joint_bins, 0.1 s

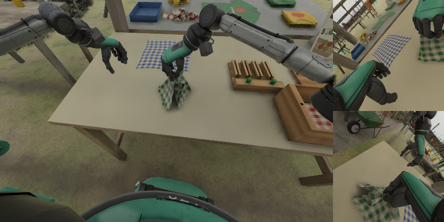R joints 86 17 -78 74 101 -67 -45, 517 79 109, 1 0 -100, -11 99 0, 0, tips 14 36 125, 22 49 125, 3 48 125, -12 47 122, -27 48 109. L joints 73 76 -63 110 76 -59 16, 527 304 129, -1 0 -100, -95 31 1, 56, tips 15 -11 125, 21 -83 126, 4 -82 126, -12 -83 122, -28 -85 109. Torso joints 234. Base. Head 11 49. Camera 134 16 453, 54 13 -83, 20 -98 -3

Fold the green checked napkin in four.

130 129 130 130 128 126 131 0 128 128 128 128 128 128 128 128 128 128 128 128 128 128 128 128 128 128 128 128 128 128 149 128 128 128 128 128 128 128 128 128 128 128 128 128 128 128 128 128 128 128 128 128
